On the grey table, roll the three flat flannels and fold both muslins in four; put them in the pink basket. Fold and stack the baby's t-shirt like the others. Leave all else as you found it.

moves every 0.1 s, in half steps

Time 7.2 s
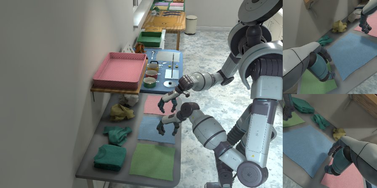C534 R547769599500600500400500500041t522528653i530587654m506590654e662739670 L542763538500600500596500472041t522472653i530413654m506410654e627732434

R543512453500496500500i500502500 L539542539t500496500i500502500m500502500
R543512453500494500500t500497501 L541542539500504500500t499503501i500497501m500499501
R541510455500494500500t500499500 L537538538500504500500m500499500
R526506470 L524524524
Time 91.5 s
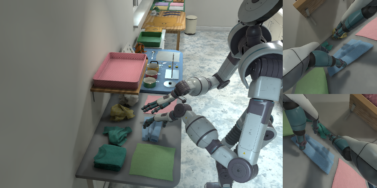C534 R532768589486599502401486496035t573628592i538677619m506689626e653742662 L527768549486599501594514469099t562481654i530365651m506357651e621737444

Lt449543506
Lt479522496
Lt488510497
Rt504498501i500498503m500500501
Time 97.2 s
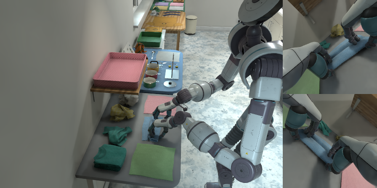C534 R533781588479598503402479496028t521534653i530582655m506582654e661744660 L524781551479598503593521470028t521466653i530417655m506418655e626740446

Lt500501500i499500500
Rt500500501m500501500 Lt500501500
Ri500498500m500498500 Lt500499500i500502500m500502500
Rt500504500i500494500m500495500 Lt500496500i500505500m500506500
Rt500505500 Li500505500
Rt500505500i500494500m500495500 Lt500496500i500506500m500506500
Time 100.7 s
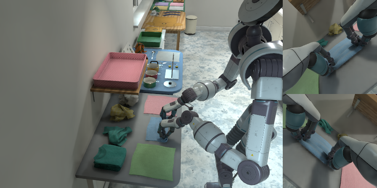C534 R544780587484599502401484496000t522547653i530566656m506565654e667743662 L538780549484599502594516469000t522454654i535436655m506439653e633738442

R532504496 L536506494498500498500i494520491m501509496
R530502498502500498500 L534500494498500498500i500522490
R530502498 L534502494500500496500
R528502498500500496500 L530504494m500510495
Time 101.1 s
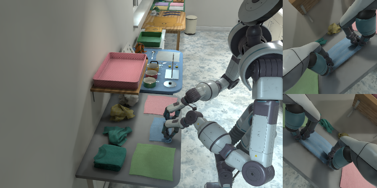C534 R550781586485599502401485496000t522547653i530566656m506565654e671742662 L545780548485599502594515469000t522454654i531435655m507438654e638738440

R516502499 L520502497
R506502500
Lt504466486i497522490
hold
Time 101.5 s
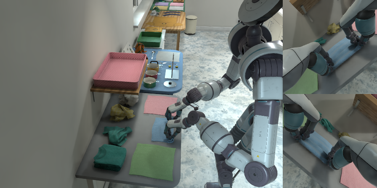C534 R553781586486599502401486496000t522547653i530566656m506565654e673742662 L547780548485599502594515469000t522454654i531435655m505439654e640737439

R498500500500500498500 L498502498498500498500
R496494502499502492500 L496496498497500490500
R494488502499502484500 L492490499497500484500
R490486503499500480500 L490486499497500480500t504466485
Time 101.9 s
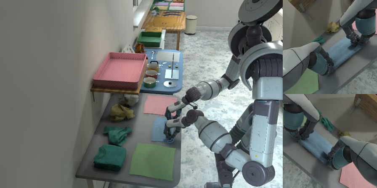C534 R553779586491600501400491497000t522547653i530566656m506565654e670743662 L547779548491600501595509469000t522454654i532435655m505439654e637738440

R488484503496500478500 L488484499496500478500e450498507
R486484505496500474500 L486482501496500472500e439500514
R480482505496500468500 L480482501496500468500e429500523
R476482506496500464500 L476484504496500464500
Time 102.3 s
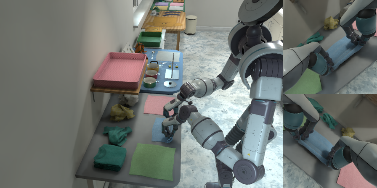C534 R551777586508600499400508497000t522547654i530565656m506565654e659743661 L545776548508600498595492469000t522454654i532435655m505439654e626738443

R472484504496500464500 L472484504496500464500i497522490
R470492506496500464500 L470490502496500464500
R468496506496500464500e417496482 L468496504496500464500
R466500506496500464500 L466498504496500464500
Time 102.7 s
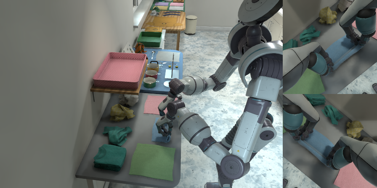C534 R546774587532595496405532496000t522547654i530565656m506564654e643743657 L541774548532595495590468470000t521454654i530435655m505439653e612738450

R466502506496500464500 L464500504496498464500
R466508506496500466500 L466508502494500466500
R468514506496500468500 L468514504496500468500
R470518506496500470500 L470518504496500470500
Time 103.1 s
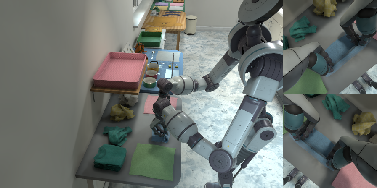C534 R541776587553584493415553494000t522546654i530565655m506564653e629742652 L535775549553584492580447471000t521454654i530435655m505439653e600738460

R474518506496500474500 L474516504496500474500
R484510505499500484500 L484508501497500484500
R494504502 L494502500
hold
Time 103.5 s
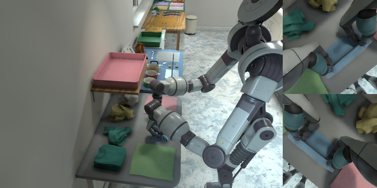C534 R537778588564577492423563493000t522546654i530565655m506564653e621741648 L532777550564577491572437473000t521454654i530436655m505440653e595737465

hold
hold
Rt503531487i499478490m500493497 Lt504467486i499520491m502507496
Rt502518493i499490495m500501499 Lt502481493i499509496m501498499
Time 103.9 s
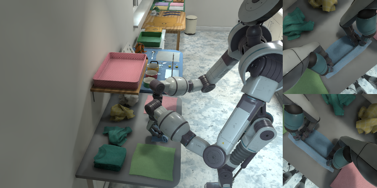C534 R538777588563577492422563493000t521546654i529565655m506564653e622741648 L532777550563577491573437473000t520454654i528435655m506439653e595737465

Rt500499498i500507499m500511501 Lt502500498i502490501m500486501
Rt500490500i501514499m500515501 Lt502509499i503487500m500483501
Rt500487500i501514499m500514501 Lt501512500i501485499m500483501
Rt500490501m500508501 Lm500492501
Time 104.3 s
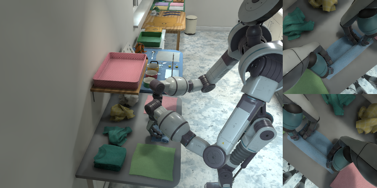C534 R538777588563577492422563494019t521539653i530578654m506579654e622741648 L532777549563577491573437473018t522461653i530423654m506422654e595737465

Rt500497500i500503500m500502500 Lt500504500i500496500
Li500500501m500501500
Lt500499500
Li500501500
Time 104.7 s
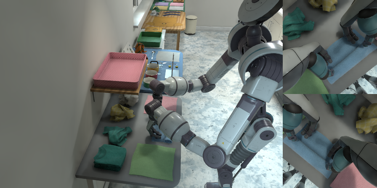C534 R538777588563577492423563494025t521535653i530581654m506581654e622741648 L532777549563577491573437473025t522465653i530419655m506420654e595737465

hold
hold
hold
R490490501501500508500 L490490501501500508500
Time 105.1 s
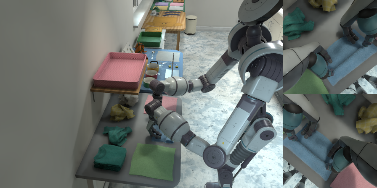C534 R538777588563577492423563493025t521536653i530581654m506581654e622741648 L532777549563577491573437473024t522464653i530420655m506420654e595737465

R482478503501500516500 L482478501503500516500
R484472503504500526500 L484472501504500526500
R494476500504500530500 L494474502504500530500
R500476500504500534500 L500476502504500534500
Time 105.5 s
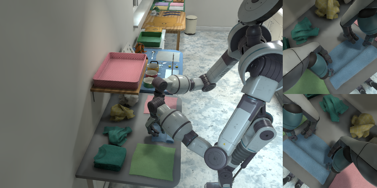C534 R534773588551586493414550495025t521536653i530581654m506581654e624741651 L529773550551586492582450471024t522464653i530420655m506420654e597737461

R500476502504500534500t500497500i500502500m500502500 L500476500504500536500t500503500i500498500m500498500
R508484499504500536500 L508482497504500536500i500497500m500497500
R518492497504500536500 L518490499504500536500
R526494494504500536500 L524494496506502536500
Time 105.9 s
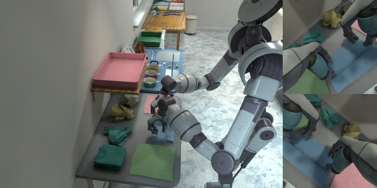C534 R534770589528596496404528496029t521533653i530583654m506583654e635742656 L529769550527596495591472470029t521467653i530417655m506417654e605737454

R526494496507500538500 L526496496506502536500
R526496496507500538500 L526496496505500538500
R526498496504500536500 L526496498505500538500
R524498496504500536500 L524496496505500538500
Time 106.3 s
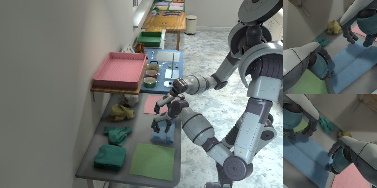C534 R538769588502600500400502497030t521533653i530583654m506583654e650743660 L533768549502600499595498469030t521467653i530417655m506417654e618738446

R522498496504500534500 L524498496504500534500
R516500497504500524500e547496513 L516500497504500522500e541496477
Re519496509 L506502500
R498502502
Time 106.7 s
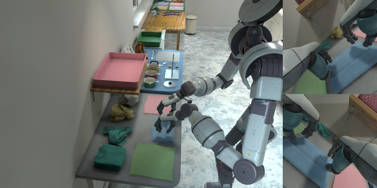C534 R541768587485599502401485497030t521533653i530583654m506583654e659742663 L536767549485599502594515469030t521467653i530417655m506417654e627737441

hold
hold
hold
R504500500 L504500500
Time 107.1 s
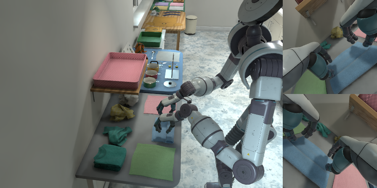C534 R541768588486599502401486497030t521533653i530583654m506583654e659742663 L535768549486599502594514469030t521467653i530417655m506417654e627737441

L504500500
R502500500
hold
hold
hold
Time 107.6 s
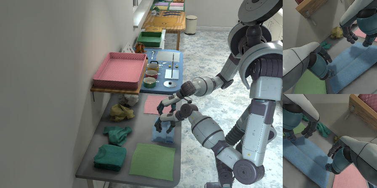C534 R541768588486599502401486497030t521533653i530583654m506583654e660742663 L536768549486599502594514469030t521467653i530417655m506417654e627737441

R518508497500500502500t500498500i500502500m500502500 L518506497500500502500t500502500i500498500m500498500
R538514493500500504500 L536512496500500506500
R550518493500498506500 L548518495501500508500
R550514493503498508500 L548516495501500508500
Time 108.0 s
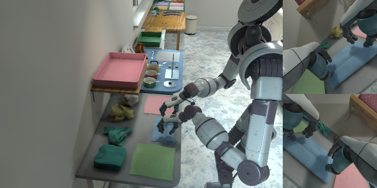C534 R547770587483599502401483496033t521531653i530585654m506585654e667742663 L541770548483598502594517470033t521468653i530415655m506415654e633737439

R548516493503500508500 L546518495500500506500
R544518493500500506500 L542518495500502506500
R528520494500500504500 L526520496
R512520497 L510520499
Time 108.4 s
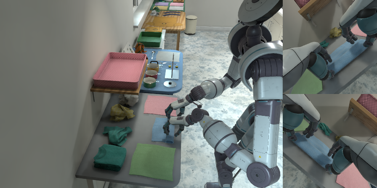C534 R555774585479598503402479496033t521531653i530585654m506585654e677741663 L549773547479598503593521469033t521469653i530415655m506415655e642736437

R500522500 L500522500
R498520502e500498504 L498522500e502500500
R500520502 L500520500e500500498
R500520500 L500518500e502500500
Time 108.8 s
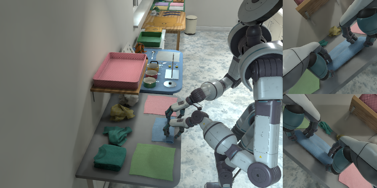C534 R555778586479598503402479496033t521531653i530585654m506585654e678741663 L549778547479598503593521469033t521469653i530415655m506415655e643736437

R500520498 L502520500e504502502
R500516500 L500518500e504500502
R502514500
hold
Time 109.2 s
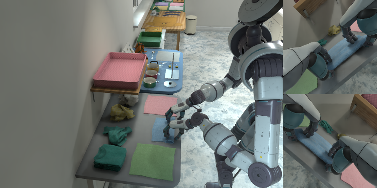C534 R556781585479598503402479496033t521531653i530585654m506585654e678741663 L549781547479598503593521469033t521469653i530415655m506415654e644736437

L500504500
hold
Rt501501500m500499500 Lt500499501i500502500m500502500
Rt501504500i500496500m500495500 Lt500496500i500505500m500505500
R498502500 Li500505500
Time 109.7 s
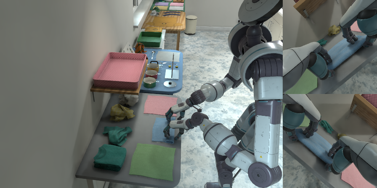C534 R556781585479598503402479496028t521534653i530583654m506582654e678741663 L550781547479598503593521469028t521467653i530418655m506418655e644736437

Ri500496500m500495500 Lt500495500i500506500m500505500
Rt500503500i500496500m500495500 Li500506500m500505500
Ri500496500m500495500 Lt500497500i500506500m500505500
Rt500503500i500496500m500495500 Lt500496500i500507500m500505500
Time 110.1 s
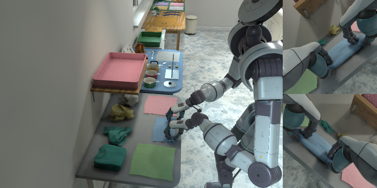C534 R555781585479598503402479496020t521537653i530578654m506577655e678741663 L549781547479598503593521469018t521462653i530424655m506424655e644736437

Ri500496501m500495500 Lt500495500i500507500m500505500
Rt500503500i500496500m500495499 Li500508499m500505500
Rt500503501i500494500m500494500 Lt500495500i500508499m500506500
Rt500503501i500493500m500495500 Lt500495500i500508499m500506500
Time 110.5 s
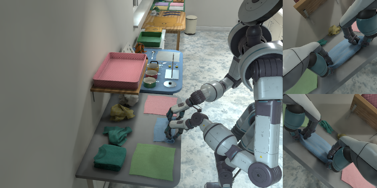C534 R555781585479598503402479496012t522540653i530573655m506571655e678741663 L549781547479598503593521469008t521458654i530430656m506430655e644736437

Rt500504500i500494500m500495500 Lt500494500i500508499m500506499
Rt500506499i500492499m500494499 Lt500493500i500503499m500507499
Rt500506499i500492499m500494499 Lt500498499m500507499
Ri500492499m500494499 Lt500490497i499509497m500504498
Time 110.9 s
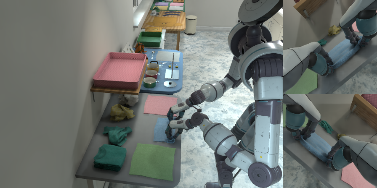C534 R555781585479598503402479496003t522544653i530567656m506566655e678741663 L549781547479598503593521469004t522457654i530431656m505433656e644736437

Rt500505500i500495499m500494499 Lt501478493i499518495m501507496
Rt500506499i499493498m500497499 Lt503468488i499524491m501510494
Rt501519494i499485495m500493497 Lt503466486i499526489m501511494
Rt503530488i498477490m501489494 Lt504464485m501511495
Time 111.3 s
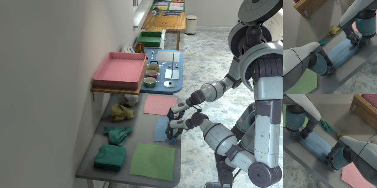C534 R555781585479598503402479496000t522544654i531564655m506564655e678741663 L549781548479598503593521469000t520455654i526434655m506436654e644736437

Rt504534486i498474489m501488494
R500504502m501489494 Li502525489
hold
Rt503535485
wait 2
R496496502499500488500 L494496498497498488500
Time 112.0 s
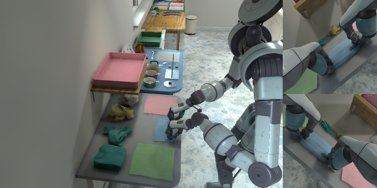C534 R556781585479598503402479496000t522545654i530563655m507562654e678741663 L549781547479598503593521469000t521455654i528434656m507435655e644736437

R492488503496500476500 L492488501496498476500
R486482505496500470500 L486482501496500470500
R486482503496500468500 L486482501496500468500
R482480503496500466500 L482480501496500468500
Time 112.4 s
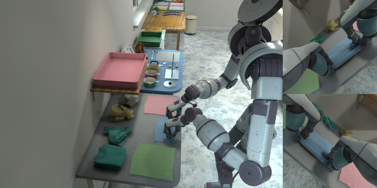C534 R554778585499600500400499496000t522544654i530563655m507562654e668742663 L548778548499600500595501469000t521455654i528434656m507436654e634737440

R476480504496502466500 L476480502496500466500
R470480504496500464500 L470480502496500464500e416500530
R468482504496500464500 L468482504496500464500m500510495
R468488504496500468500 L468488504496500468500i500525489
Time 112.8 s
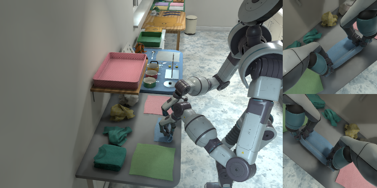C534 R550774586522597497403522496000t522544654i530563655m507562654e652743660 L544774548522597497593478470000t521455654i528435656m506437654e619738445

R470496506496500472500 L470496504496500472500
R472498504496500476500 L474498504496500474500
R472498504496500476500m500490495 L474498502496500476500t503464485
R472500504496500476500 L472500502496500476500
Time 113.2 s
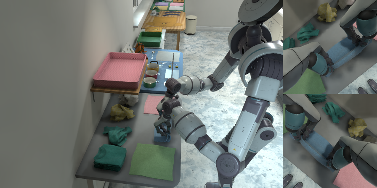C534 R545774587539592495408539495000t522544654i530563655m506561654e640743656 L539774549539592495587462470000t522455654i531435656m506437654e609738452

R472502504496500476500 L470502504496500478500
R474508504496500478500m501490495 L472508504496500478500
R476512504499500480500 L476512504497500480500
R478516506499500480500 L478514502497500480500
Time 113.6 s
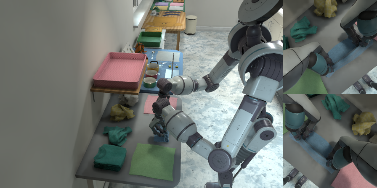C534 R540776587552585493415552495000t522544654i530563655m506561654e630743652 L534775549552585492581448472000t522455654i531435656m506438654e600738459

R476512504497500482500 L478514502497500480500
R476514504497500482500 L476516504499500480500
R476514504497500482500 L478516504499500482500
R486510503499500488500 L486508503
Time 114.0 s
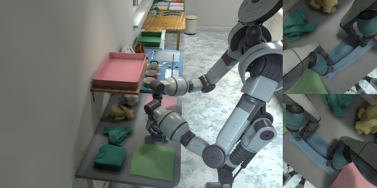C534 R536778588563577491422563493000t522544654i530562655m506561654e622741648 L530778550563577491573437472000t522456654i531435656m506438654e594737465

L494502498498500496500
hold
hold
hold
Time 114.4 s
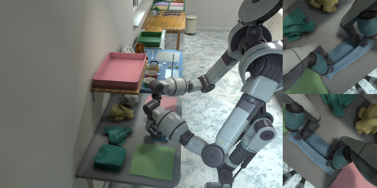C534 R536778588563577491422563494000t522544654i530563655m506561654e621741648 L530778550563577491573437473000t522456654i531435656m506438654e593737466

hold
hold
hold
hold
hold
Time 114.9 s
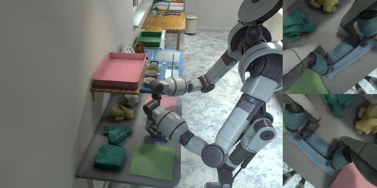C534 R536778588563577491422563494000t522544654i530563655m506561654e621741648 L530778550563577491573437473000t522456654i531435656m506438654e593737466

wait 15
R500500500
hold
hold
hold
hold
hold
hold
hold
hold
hold
hold
hold
L500500500
hold
hold
hold
hold
Lt503464485
Rt502526490i499486494m500497497 Lt502474490i498515493m500502497
Rt501507497i499503499m500509500 Lt500493496i499498498m500491500
Rt499494499i499515499m500517501 Lt499506499i499486501m500486501
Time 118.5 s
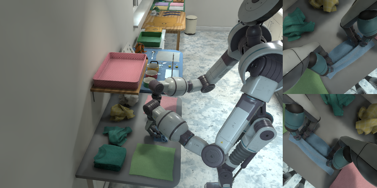C534 R536778588563577491422563494001t522546653i530567655m506567654e621741648 L530778550563577491573437473002t522454653i530431655m506432653e593737466

Rt499491500i499515499m500516501 Lt499510499i500487499m500485501
Rt500489500i500514499m500511500 Lt499511501i500488499m500490501
Rt500496500i500505500m500503500 Lt500505500i500496499m500496500
Ri500500501 Lt500501500i500500501
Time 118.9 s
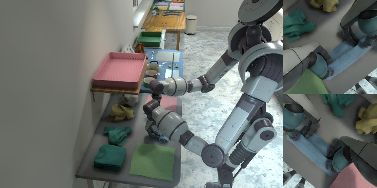C534 R536778588563577492422563494024t521536653i530581654m506580654e621741648 L530778550563577491573437473024t521464653i530419655m506421654e593737466

Lt500499500i500502500
Ri500498500 Lm500499501
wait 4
L498502500
R498500500
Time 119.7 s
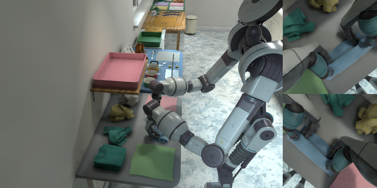C534 R536778588563577492422563494022t521536653i530579655m506579654e621741648 L530778550563577491573437473022t521463653i530421654m506421655e593737466

hold
Lm500499500
hold
L498500500
R494496500500500502500 L494496502500500502500
R488492501 L488492503502500504500
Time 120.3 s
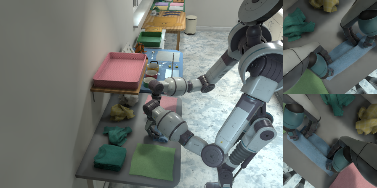C534 R535778588563577492422563494022t521536653i530579655m506579654e620741648 L529778550563577491573437473022t521463653i530421654m506421654e593737466

R484490501500500504500 L486490503502500506500
R484488501500500506500 L486490501500500506500
R488482501501500516500 L488482501501500516500
R492474503504500526500e520498525 L492474501504500526500
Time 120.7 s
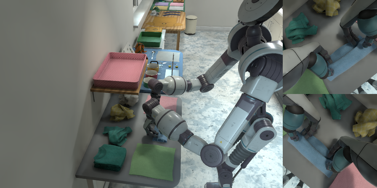C534 R532775588559581492419558494022t521536653i530579655m506579654e620740648 L526775551558581492577442472022t521463653i530421654m506420654e592736465

R498472502506500532500 L496470500504500532500
R500472500504500534500t500498500i500503500m500502500 L500472500504500532500t500502500i500498500m500498500
R510482497504500532500t500494500i500506500m500506500 L508480499504500532500t500506500i500494500m500495500
R518488497504500532500 L520490497504500532500m500495500
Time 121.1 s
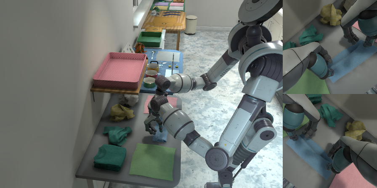C534 R531771589539592495408539496027t521534653i530582655m506582654e627741654 L525770551539592494588461471027t521466653i530418654m506418654e598736459

R526492496504500532500 L526492496504502532500
R528490496504500532500 L528490496504502532500
R528492496504500532500 L528492498504500532500
R528494496504500532500 L528494496504500532500
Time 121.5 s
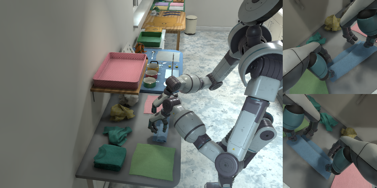C534 R535769588517598498402517497034t521531653i530585655m506585654e639742658 L529769550517599497594483469034t521469653i530415654m506415655e608737451

R528496496504498532500 L526494496504500532500
R528494496506500532500 L526494496504500532500
R528494496506500532500 L528494496504500532500
R526496496504500530500 L528496496504500530500
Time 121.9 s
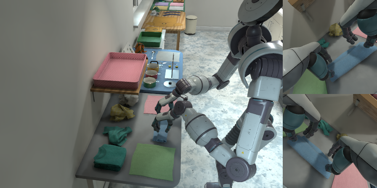C534 R540767587495600501400495497034t521531653i530585655m506585654e653743662 L534767550495600500595505469034t521469653i530415654m506415655e621738444

R516498497501500520500 L518498497503500520500
R506500500
R498502500 L496502500500500502500
L496504500
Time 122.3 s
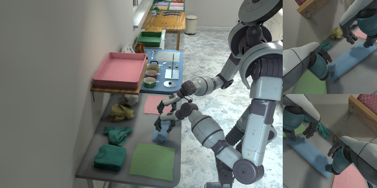C534 R542767587486599502401486497034t521531653i530585655m506585654e660743662 L535767549486599502594514469034t521469653i530415654m506415655e626737442

hold
R502502500502500502500t500499500i500501500m500501500 L502500500t500501500i500499500m500499500
R508510499502500506500 L506510500500500506500e510498493
R516522499501500510500i500501500 L510522499501500512500
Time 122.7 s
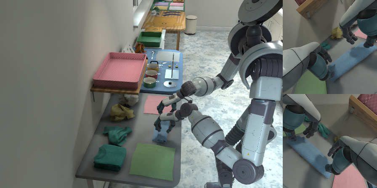C534 R542768587484599503401484496035t521530653i530586655m506586654e661743662 L535767549484599502594516470035t521470653i530414654m506414655e627737441

R520528499501500514500 L514530499501500514500
R518528499503498514500e545494507 L512526499503500514500
R512526499503500510500e528494506 L508524499
R504524500e516498503 L504524500500502504500
